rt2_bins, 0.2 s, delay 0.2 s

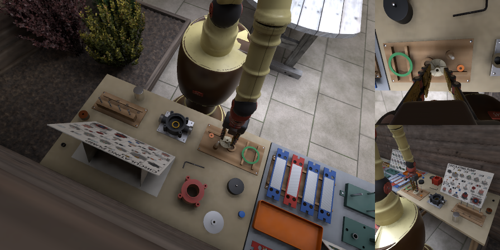R 399 227 862, 3 7 -100, 1 -100 -7, 36. Base. Camera 827 124 1756, -41 -9 -91, -39 92 8

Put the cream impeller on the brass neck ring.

0 128 128 126 128 128 128 185 128 128 128
